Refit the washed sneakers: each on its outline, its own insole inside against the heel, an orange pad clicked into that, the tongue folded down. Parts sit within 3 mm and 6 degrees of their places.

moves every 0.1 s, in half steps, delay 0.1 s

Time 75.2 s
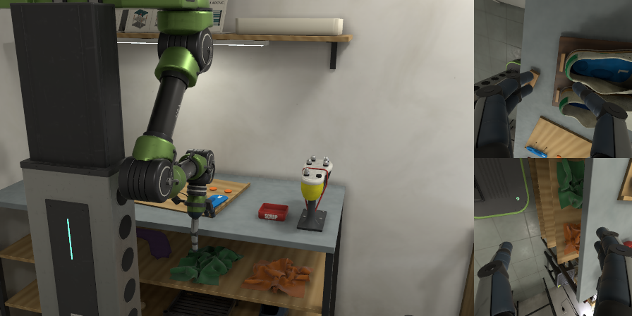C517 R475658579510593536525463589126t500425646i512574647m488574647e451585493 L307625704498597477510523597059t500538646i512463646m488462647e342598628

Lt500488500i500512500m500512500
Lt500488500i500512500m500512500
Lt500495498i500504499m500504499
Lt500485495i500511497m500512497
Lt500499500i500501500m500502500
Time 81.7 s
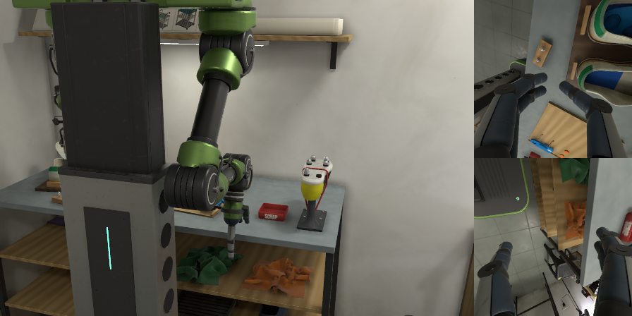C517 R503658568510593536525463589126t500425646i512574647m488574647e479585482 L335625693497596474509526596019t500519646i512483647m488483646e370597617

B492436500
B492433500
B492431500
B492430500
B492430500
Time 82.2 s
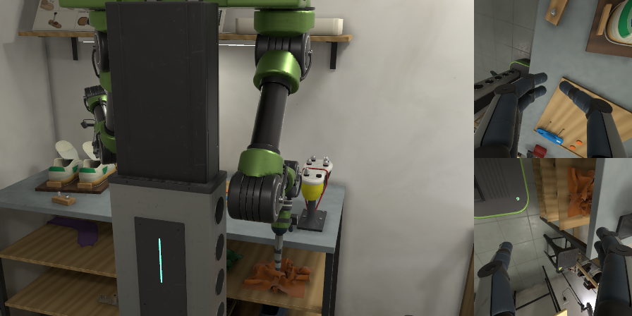C517 R540658552510593536525463589126t500425646i512574647m488574647e513585468 L373625677497596474509526596019t500519646i512483647m488483646e403597603

B492430500
B492431500
B492432500
B492435500
B492438499
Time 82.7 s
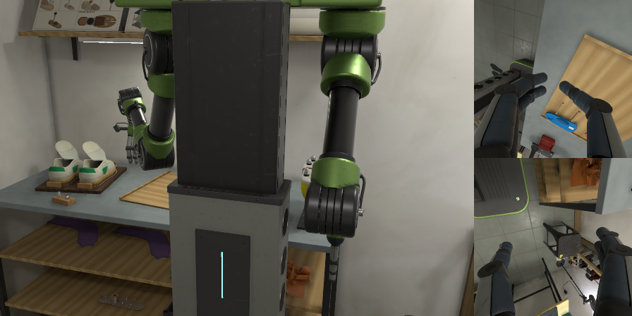C517 R573658539510593536525463589126t500425646i512574647m488574647e549585453 L405625663497596474509526596019t500519646i512483647m488483646e439597588

B493442499
B494447500
B494452500
B495457500
B496463500
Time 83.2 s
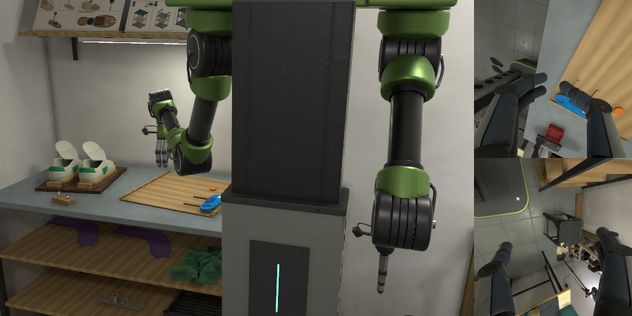C517 R602658526510593536526463589126t500425646i512574647m488574647e577585440 L434624651497597474509526596019t500519646i512483647m488483646e468597576

B496469500
B497476500
B498483500
B499490500
hold
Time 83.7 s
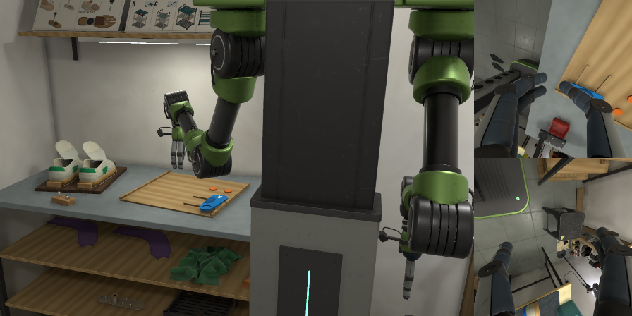C517 R617658520510593536526463589126t500425646i512574647m488574647e592585434 L450624645497597474509526596019t500519646i512483647m488483646e483597570

hold
L508516498508504498500
L524534495519510495500
L543556493530516492500
L556572491540522491500
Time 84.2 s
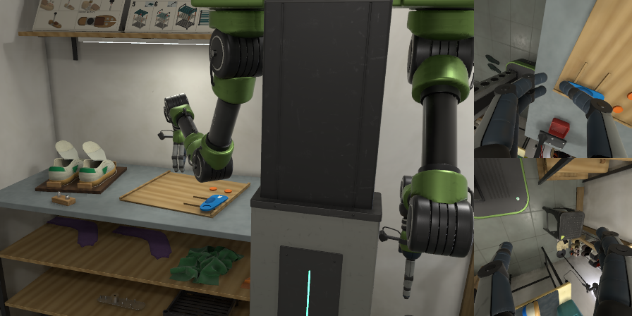C517 R617658520510593536525463589126t500425646i512574647m488574647e593585434 L450627645498597478511523597019t500519646i512483647m488483646e485599567

L564586489545524489500
L564592489549526487500
L564594489549526487500
L562592489549524487500
L553580491544520488500
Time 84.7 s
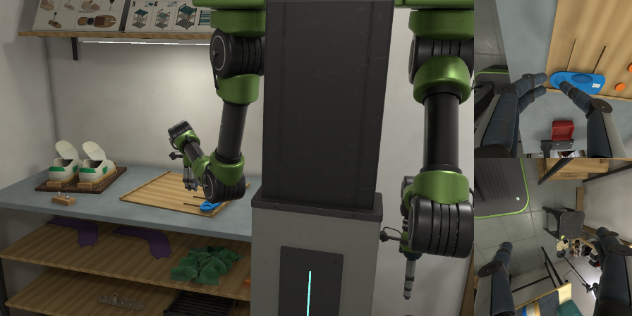C517 R617658520510593536525463589126t500425646i512574647m488574647e593585434 L463644644504600507528492596019t500519646i512483647m488483646e493607548

L543562493535516490500
L528538495
hold
hold
L501502498503500499500
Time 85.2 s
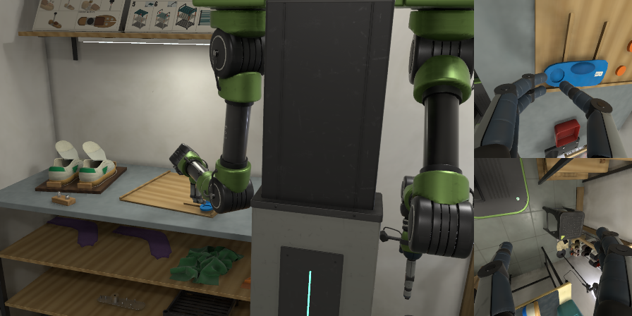C517 R617658520510593536526463589126t500425646i512574647m488574647e593585434 L471656644512595528537470588019t500519646i512483647m488483646e499609537

hold
hold
hold
L503514499500502500500
L504530500
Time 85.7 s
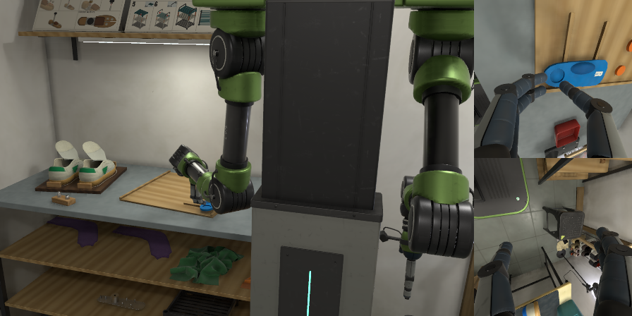C517 R617658520510593536525463589126t500425646i512574647m488574647e593585434 L471656644512595529537469588019t500519646i512483647m488483646e499610536

L504540500
L504540500
L503538499
L503534499
L501524498
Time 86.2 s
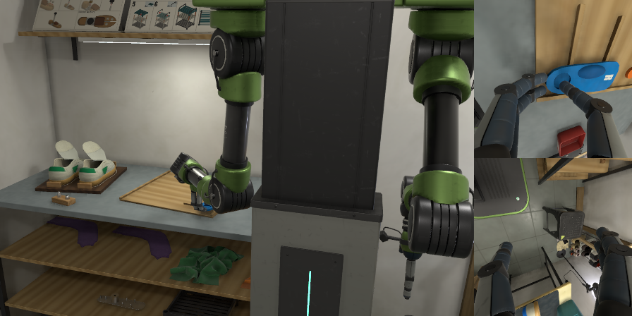C517 R617658520510593536525463589126t500425646i512574647m488574647e593585434 L472664644512595528538469587019t500519646i512483647m488483646e499610537

L501512498
hold
Lt500497500i500502500m500503500
Lt500494498i500504499m500504499
Lt500484493i500511496m500511496
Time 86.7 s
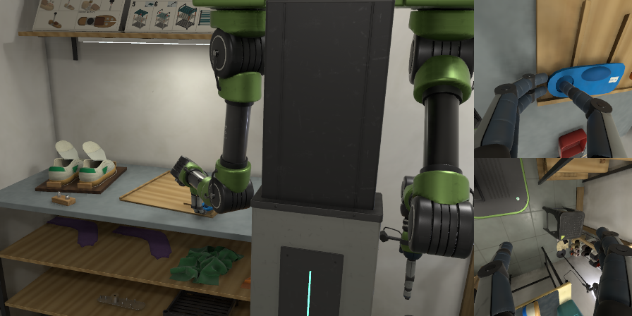C517 R617658520510593536526463589126t500425646i512574647m488574647e593585434 L472666644512595529538469587017t500518646i512484646m488484646e499609537

Lt500476488i500518493m500517493
Lt500482491i500515494m500514494
hold
Lt500488494i500511495m500510496
Li500512495m500511496
Lt500487493m500511495
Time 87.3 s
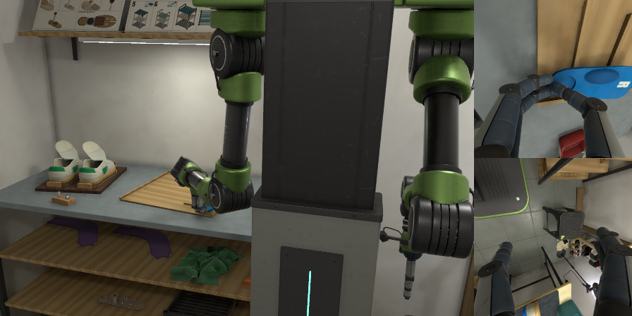C517 R617658520510593536525463589126t500425646i512574647m488574647e593585434 L472666644512595529538469587000t500506641i512491644m488491643e499610537

Lt500486492i500513494m500512495
L500498500t500485492m500512494
L500486500
L500472500
L500456500
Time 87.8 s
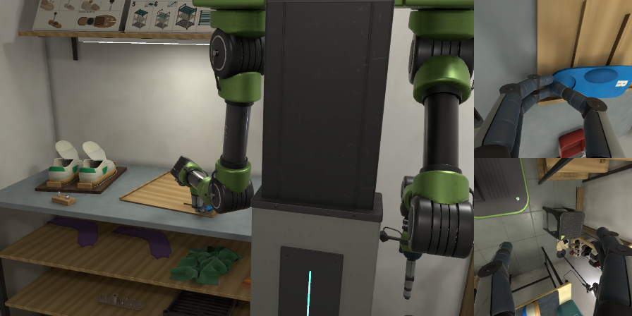C517 R617658520510593536525463589126t500425646i512574647m488574647e593585434 L472665644512595528538469587000t500507641i512492644m488492644e499610537

L501442498
L501418498
L501394498
L500374500
L500368500
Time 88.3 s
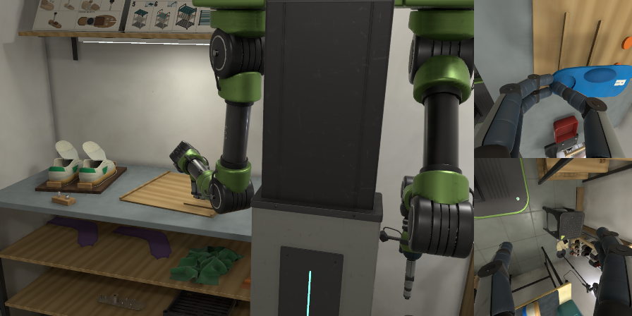C517 R617658520510593536525463589126t500425646i512574647m488574647e593585434 L472650644512595529538469587000t500507641i512492644m488492643e499610536

L501382498
L501406498
L501438498
hold
hold
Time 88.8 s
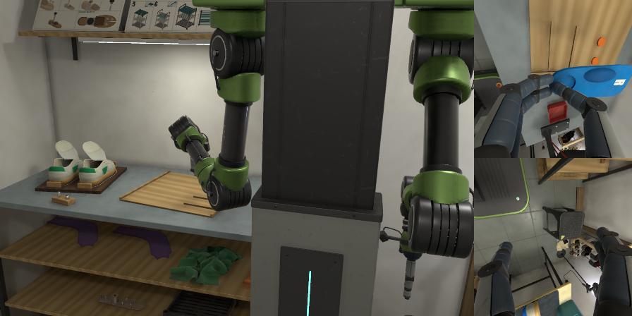C517 R617658520510593536525463589126t500425646i512574647m488574647e593585434 L472631644512595529538469587000t500507641i512492644m488492643e497609540

hold
hold
hold
B500501500
B501506500
B502514500
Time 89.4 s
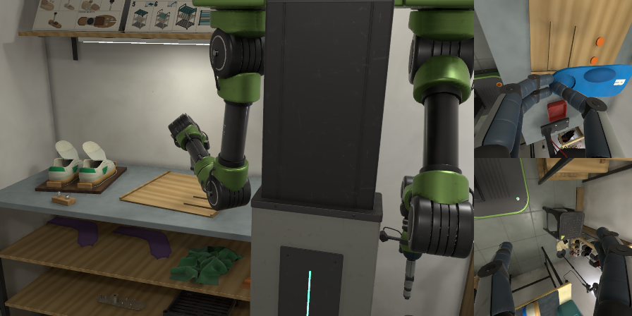C517 R617658520510593536526463589126t500425646i512574647m488574647e593585434 L471630644512595528538469587000t500507641i512492644m488492643e497609540

B503522500
B504529500
B505535500
B506541500
B506547500
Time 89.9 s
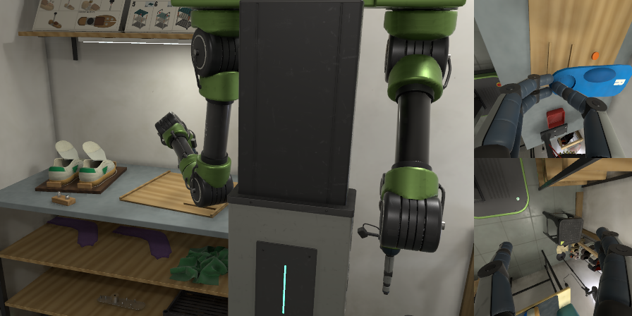C517 R603658526510593536525463589126t500425646i512574647m488574647e581585439 L457630650512595528538469587000t500507641i512492644m488492643e485609546

B507552500
B508556500
B508560500
B508563500
B509564500
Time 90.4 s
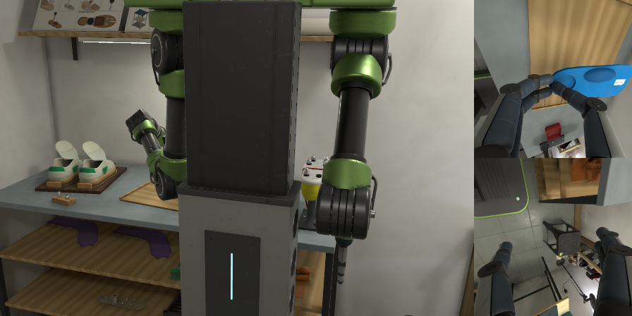C517 R578658537510593536526463589126t500425646i512574647m488574647e554585451 L433630661512595528538469587000t500507641i512492644m488492643e457609558

B509565500
B509566500
B509566500
B508564500
B508561500
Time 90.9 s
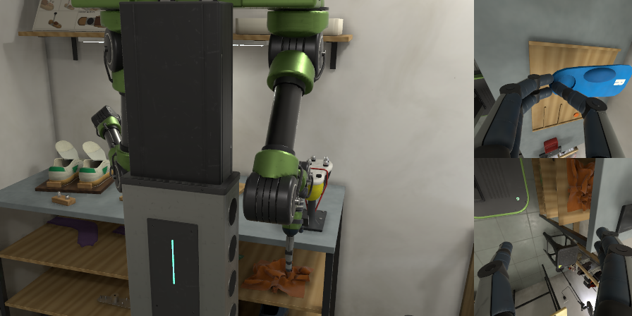C517 R541658554510593536525463589126t500425646i512574647m488574647e520585466 L395630677512595528538469587000t500507641i512492644m488492643e424609572

B508558500
B508554500
B507550500
B506545500
B505539500
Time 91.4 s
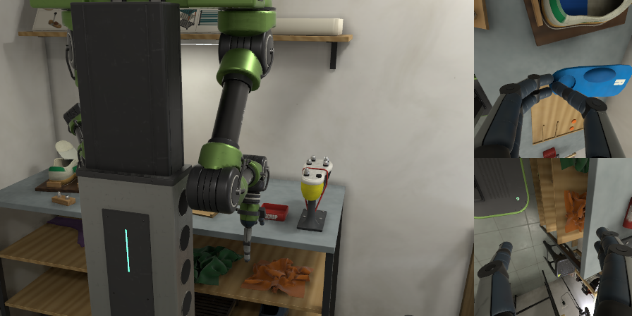C517 R513658566510593536525463589126t500425646i512574647m488574647e491585479 L367630690513595528538469587000t500507641i512492644m488492643e395609585

B504532501
B503525501
B503518500
B502511499
hold
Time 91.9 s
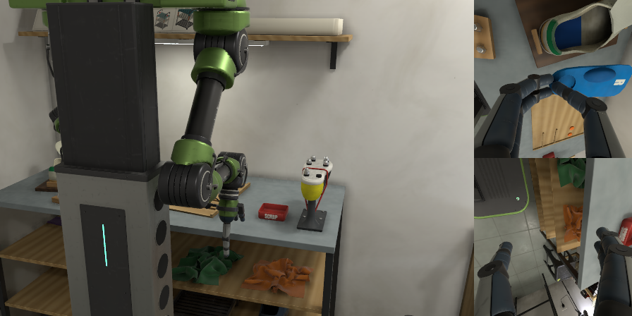C517 R499658572510593536525463589126t500425646i512574647m488574647e475585486 L353630695513595528537469587000t500507641i512492644m488492643e380609591

hold
hold
hold
hold
hold
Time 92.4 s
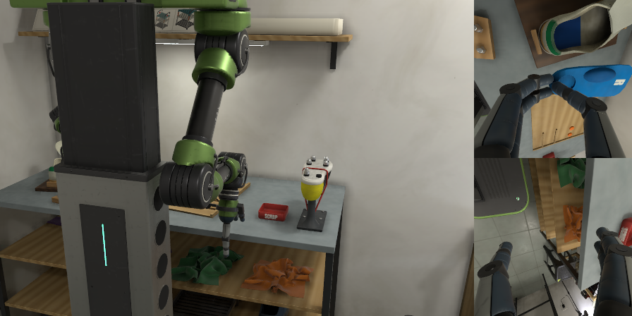C517 R499658572510593536526463589126t500425646i512574647m488574647e475585486 L354630695512595528538469587000t500507641i512492644m488492643e379609592

hold
hold
hold
L497478494
L493462489
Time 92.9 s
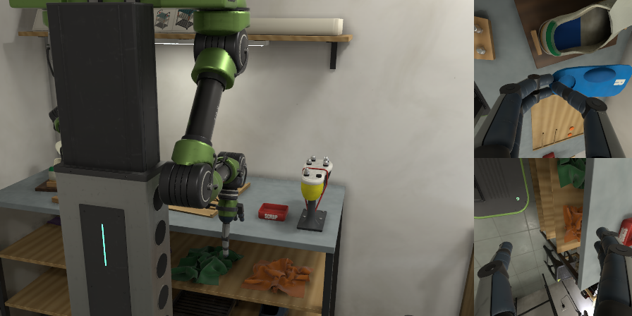C517 R499658572510593536525463589126t500425646i512574647m488574647e475585486 L354630695512595528538469587000t500507641i512492644m488492643e379609592

L482454483492494502500
L478456478484490504500
L475464479473484507500
L477472480465478508500
L477478480460476509500
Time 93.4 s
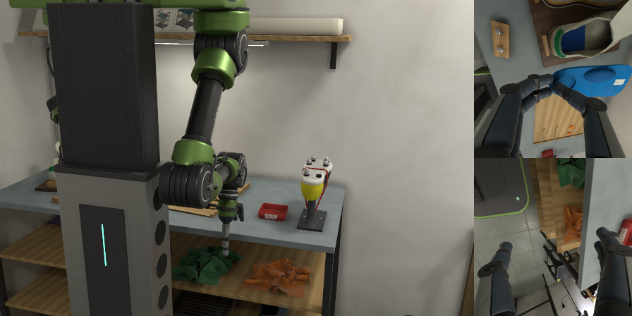C517 R499658572510593536525463589126t500425646i512574647m488574647e475585486 L350622692508598520533479592000t500507641i512492644m488492643e377608595

L476482477459474511500
L473482475459474511500
L470484471459474511500
L470484471460476509500
L473486475463478509500
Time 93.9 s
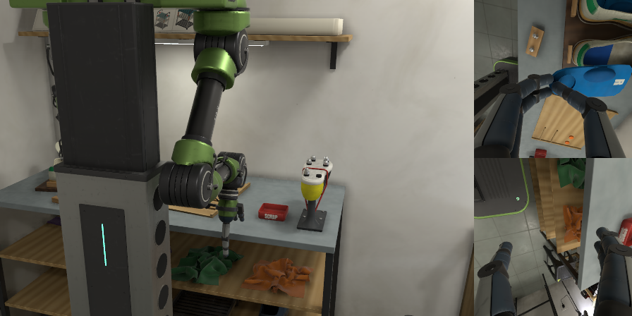C517 R499658572510593536525463589126t500425646i512574647m488574647e475585486 L344619687500600492516508598000t500507641i512492644m488492643e373605605

L480488482475484507500
hold
hold
L499498497497500501500
L501498498
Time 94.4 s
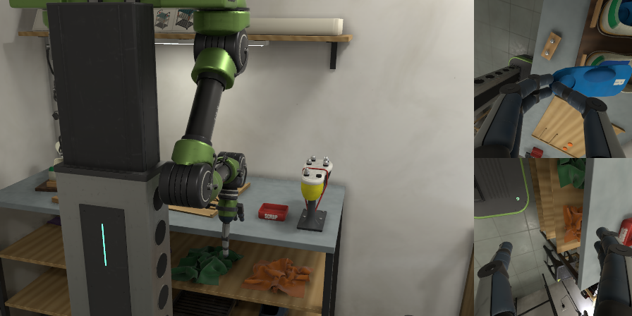C517 R499658572510593536525463589126t500425646i512574647m488574647e475585486 L341617684498598479507522597000t500507641i512492644m488492643e371603611

hold
hold
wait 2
L502510517497500501500
L503522539495500501500
L504538565490498501500
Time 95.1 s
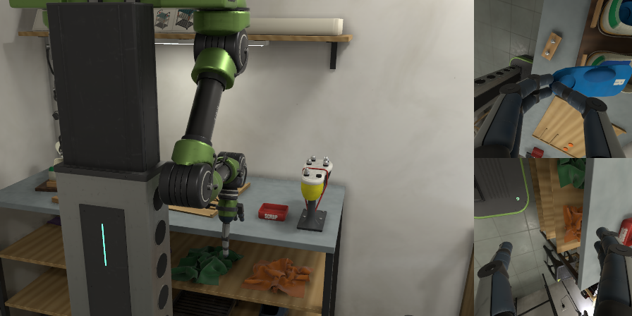C517 R499658572510593536525463589126t500425646i512574647m488574647e475585486 L341618684498597477508523597000t500507641i512492644m488492643e371603612

L505548579490498501500
L506550586
L508550586
L507548585
L508548583
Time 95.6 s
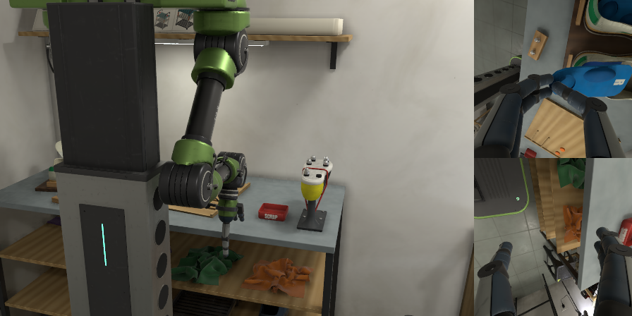C517 R499658572510593536525463589126t500425646i512574647m488574647e475585486 L341627699498596471507529596000t500507641i512492644m488492643e370598622

L506548582504500500500
L507550580
L507550573512500500500
L506552561517500498500
L504556546526500499500
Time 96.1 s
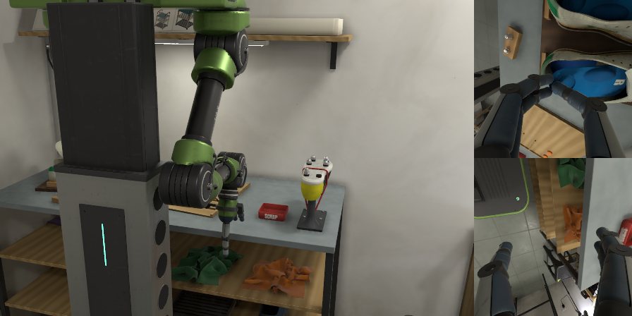C517 R499658572510593536525463589126t500425646i512574647m488574647e475585486 L343637716498596473507528596000t500507641i512492644m488492643e369590633

L503560532533500498500
L501562514542500499500
L501562503546500496500
L501560494546500496500
L501556491543500497500
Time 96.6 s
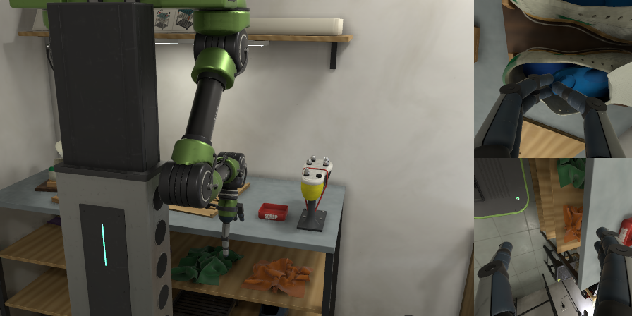C517 R499658572510593536525463589126t500425646i512574647m488574647e475585486 L343649724499600491507509599000t500507641i512492644m488492643e370595627

L500548493538500499500
L500542493531498499500m500511495
L500526496521498500500t500490495i500508496m500507497
Lt500502501i500499500m500498501
Lt500510504i500492503m500492503
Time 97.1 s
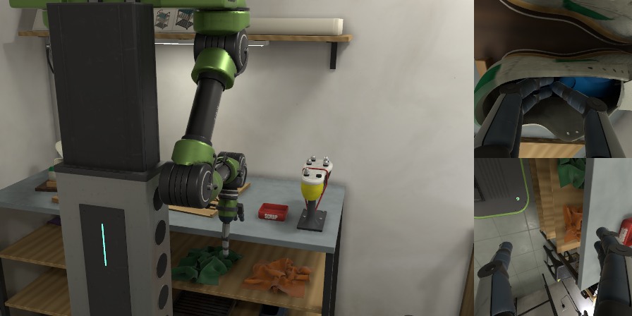C517 R499658572510593536525463589126t500425646i512574647m488574647e475585486 L343660723501598518507482598000t500507642i512492644m488492643e372601615

Lt500511504i500491503m500491503
hold
hold
Lt500501500
hold
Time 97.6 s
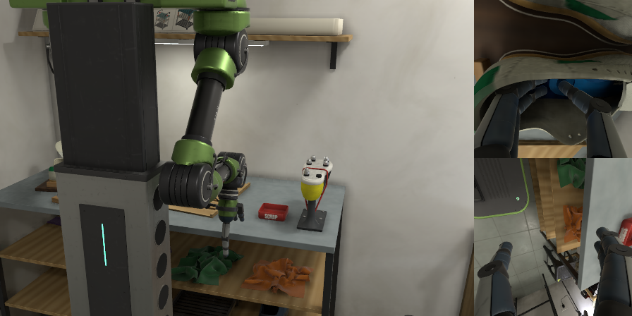C517 R499658572510593536525463589126t500425646i512574647m488574647e475585486 L343660723501598520507480598017t500518645i512484647m488484646e372602614

hold
L502480504491504499500
L503460511481508501500
L503436515471506502500
L503424515466504503500
L503422506466500503500
L503430495470500504500t500505500i500496500m500496500
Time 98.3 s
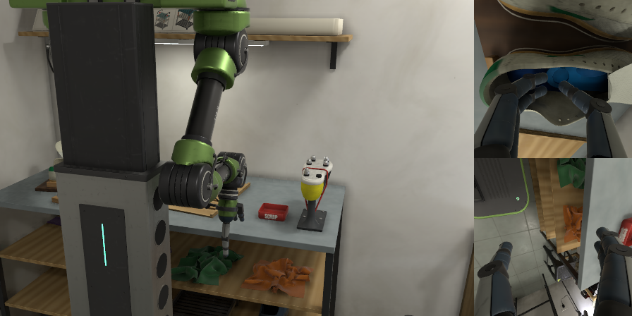C517 R499658572510593536525463589126t500425646i512574647m488574647e475585486 L344653725501600508510492599017t500518645i512483647m488484646e371598622

L502444480476500502500
L500458472480500502500i500496500m500496500
L498470467483500502500t500510500i500489500m500489500
L498478464486500501500t500504500i500495500m500495500
L498484464488500500500t500511500i500489500m500489500
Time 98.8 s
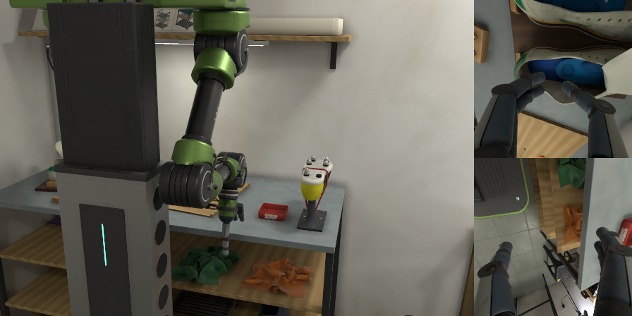C517 R499658572510593536525463589126t500425646i512574647m488574647e475585486 L344642722499600490510510599028t500523645i512478647m488478646e370594628

L496488463490500501500t500503500i500497500m500497500
L498490464t500511500i500489500m500489500
L498492464495500501500t500516500i500484500m500483500
L500494472t500523500i500476500m500476500
Lt500527500i500473500m500473500
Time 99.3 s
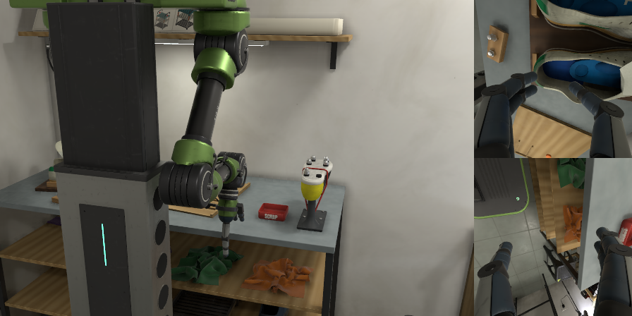C517 R499658572510593536525463589126t500425646i512574647m488574647e475585486 L343640715498599484510516598055t500537646i512465647m488465647e370596626

Lt500522500i500477500m500478500
Lt500515499i500485499m500485499
hold
hold
Lt500501500m500499500
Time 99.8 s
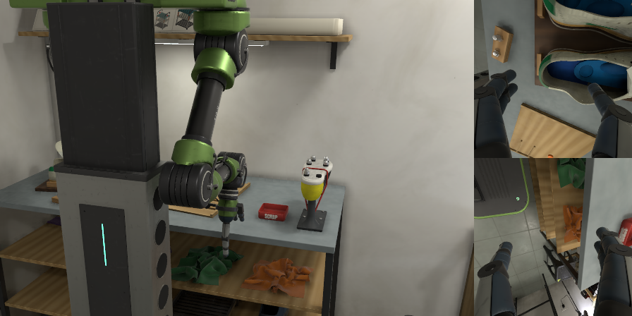C517 R499658572510593536525463589126t500425646i512574647m488574647e475585486 L343640713498599483510517598114t500566645i512435647m488435647e370596625

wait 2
L500516500498500499500
L497536501496500500500
L497558501493500500500
L496570502493500500500
L497566501493500500500
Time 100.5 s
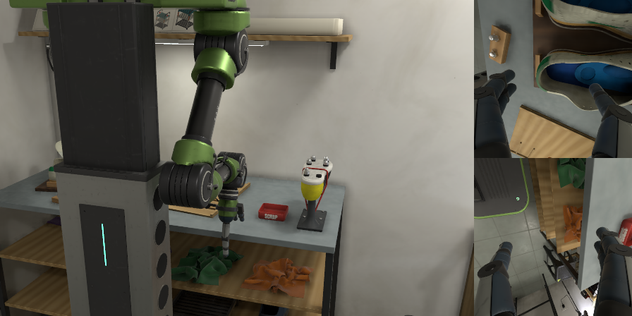C517 R499658572510593536525463589126t500425646i512574647m488574647e475585486 L342643713498598481510519598116t500567645i512434647m488434646e370596626

L499554497
L501542494
L501534491
L499522481
L498512471500500500500
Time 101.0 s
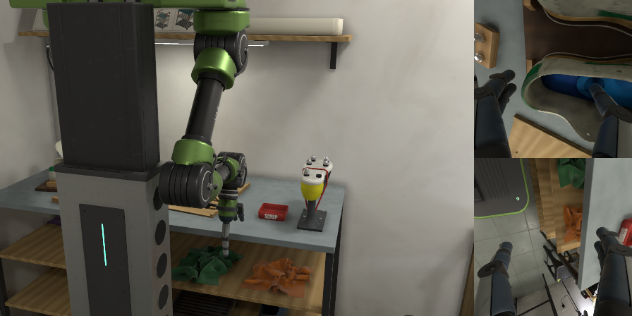C517 R499658572510593536525463589126t500425646i512574647m488574647e475585486 L342655713498597478510523597116t500567645i512434647m488434646e369595627

L498502455
L497498441497500501500
L497496434496500500500
L496496435495500501500
L497496445496500500500t500499500
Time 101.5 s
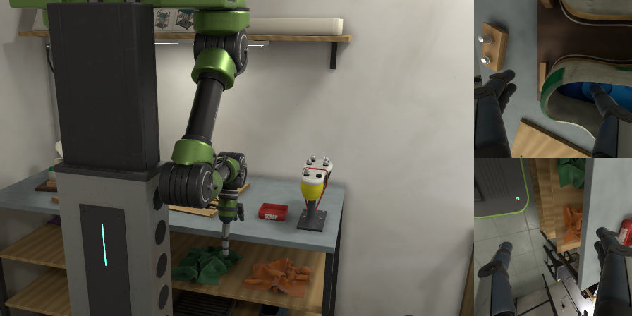C517 R499658572510593536525463589126t500425646i512574647m488574647e475585486 L341657705498597477510523597117t500568645i512434647m488434646e371599619

L499498458
L500498472
hold
hold
L501498498
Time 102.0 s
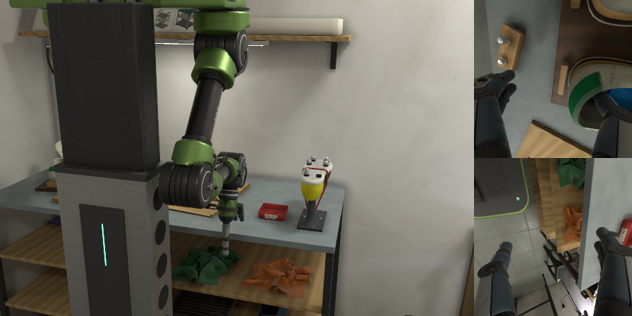C517 R499658572510593536525463589126t500425646i512574647m488574647e475585486 L341657697498597475510525596116t500567645i512434647m488434646e372602614

L502488501
L501476505
L502458508
L500444512
L501420514
